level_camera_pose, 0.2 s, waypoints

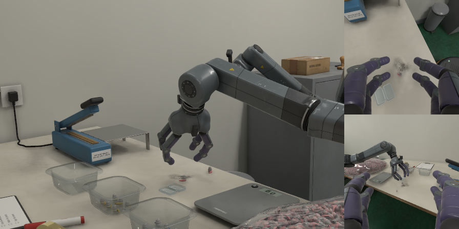R 153 232 1586, -42 12 -90, -90 2 43, 151, tips 22 -87 176, 22 87 176, -22 87 176, -22 -87 176. L 17 388 1304, -16 84 52, 96 0 29, 58, tips 22 38 176, 22 -39 176, -22 -39 176, -22 38 176. Camera 469, -1 20 98, 100 3 0
R538558647458512410410502543151t500500500i500500500m500500500r500500500 L504597576484584552596500529058t500500500i500500500m500500500r500500500

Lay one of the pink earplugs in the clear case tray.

R538558646 L504601576480571567596500529028t500486500i500515500m500515500r500486500
